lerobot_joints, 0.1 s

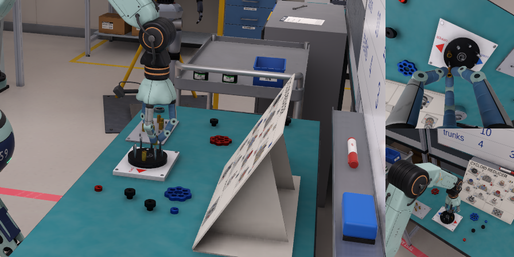R joints -2 26 103 0 42 -84, 478 18 93, 0 0 -100, 7 100 1, 7, tips 0 -12 146, 10 6 146, -10 5 147. Torso joints 262. Base. Camera 957 -1376 656, -25 90 -34, 96 28 5
{"j1.pos": -2.0, "j2.pos": 26.2, "j3.pos": 102.5, "j4.pos": 0.0, "j5.pos": 42.5, "j6.pos": -84.3, "grip.pos": 5, "thumb_x.pos": 0.0, "thumb_y.pos": -11.9, "thumb_z.pos": 146.3, "index_x.pos": 9.8, "index_y.pos": 5.8, "index_z.pos": 146.1, "middle_x.pos": -10.0, "middle_y.pos": 5.3, "middle_z.pos": 146.8, "t1.pos": 262.0, "forward.pos": 0.0, "left.pos": 0.0, "turn_left.pos": 0.0}

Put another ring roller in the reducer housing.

{"j1.pos": -2.1, "j2.pos": 26.4, "j3.pos": 102.4, "j4.pos": -0.1, "j5.pos": 42.4, "j6.pos": -84.1, "grip.pos": 0, "thumb_x.pos": 0.0, "thumb_y.pos": -4.7, "thumb_z.pos": 143.0, "index_x.pos": 0.7, "index_y.pos": 1.0, "index_z.pos": 141.0, "middle_x.pos": 0.7, "middle_y.pos": -1.0, "middle_z.pos": 141.1, "t1.pos": 262.0, "forward.pos": 0.0, "left.pos": 0.0, "turn_left.pos": 0.0}
